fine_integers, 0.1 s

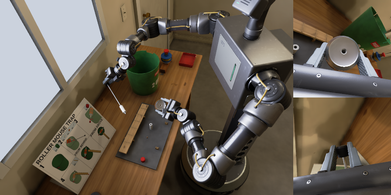R 726 -233 255, 69 -12 -72, -72 -26 -64, 25. L 439 -49 184, 48 -78 -39, -57 -62 54, 64. Base. Camera 571 702 1158, -5 -65 -76, -98 16 -7
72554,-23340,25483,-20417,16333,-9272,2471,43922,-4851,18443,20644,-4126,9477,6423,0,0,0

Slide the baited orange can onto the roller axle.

72534,-23362,25485,-20408,16341,-9253,0,45209,-2707,19944,18861,-3597,9465,6125,4,1,3
